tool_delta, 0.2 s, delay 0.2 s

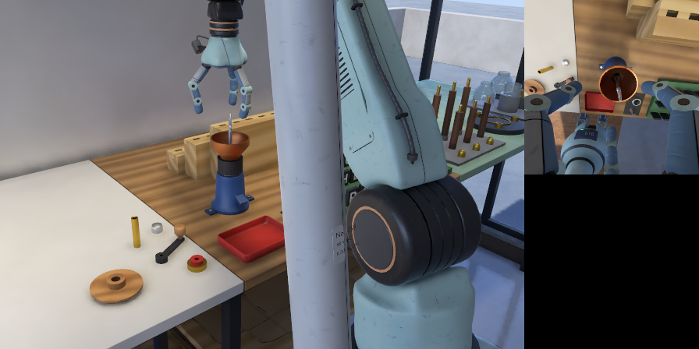R -73 302 1004, 0 100 -1, 96 0 28, 95, tips 0 -56 147, 48 28 146, -48 28 147. Base. Camera 552, 1 42 91, 100 -3 0

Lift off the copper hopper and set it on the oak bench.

R507513542499500505501t500500500i500500500m500501500
